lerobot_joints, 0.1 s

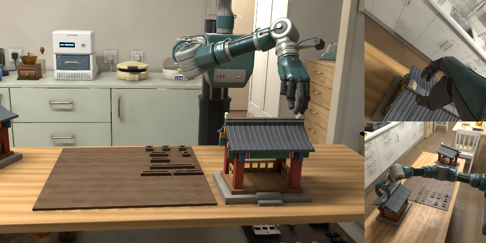R joints 88 6 -66 64 47 -88 51, 694 71 246, 0 -1 -100, 100 -1 0, 38, tips 14 20 124, 24 73 126, 6 73 125, -10 40 66, -21 39 60. Torso joints 643. Base. Camera 1747 -368 480, -96 11 -25, 11 99 3
{"j1.pos": 87.8, "j2.pos": 5.5, "j3.pos": -66.5, "j4.pos": 64.3, "j5.pos": 46.6, "j6.pos": -88.0, "j7.pos": 51.1, "grip.pos": 39, "thumb_x.pos": 14.5, "thumb_y.pos": 20.4, "thumb_z.pos": 124.5, "index_x.pos": 23.9, "index_y.pos": 73.0, "index_z.pos": 125.9, "middle_x.pos": 6.4, "middle_y.pos": 73.4, "middle_z.pos": 125.5, "ring_x.pos": -9.9, "ring_y.pos": 40.1, "ring_z.pos": 65.6, "little_x.pos": -21.1, "little_y.pos": 39.1, "little_z.pos": 59.8, "t1.pos": 643.5, "forward.pos": 0.0, "left.pos": 0.0, "turn_left.pos": 0.0}

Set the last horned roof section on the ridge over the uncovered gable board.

{"j1.pos": 88.3, "j2.pos": 5.5, "j3.pos": -66.2, "j4.pos": 64.4, "j5.pos": 46.9, "j6.pos": -88.6, "j7.pos": 51.0, "grip.pos": 42, "thumb_x.pos": 15.0, "thumb_y.pos": 17.8, "thumb_z.pos": 124.5, "index_x.pos": 23.9, "index_y.pos": 75.5, "index_z.pos": 125.9, "middle_x.pos": 6.4, "middle_y.pos": 76.0, "middle_z.pos": 125.5, "ring_x.pos": -10.0, "ring_y.pos": 40.3, "ring_z.pos": 65.7, "little_x.pos": -20.7, "little_y.pos": 39.1, "little_z.pos": 59.8, "t1.pos": 643.6, "forward.pos": 0.0, "left.pos": -0.2, "turn_left.pos": 0.0}
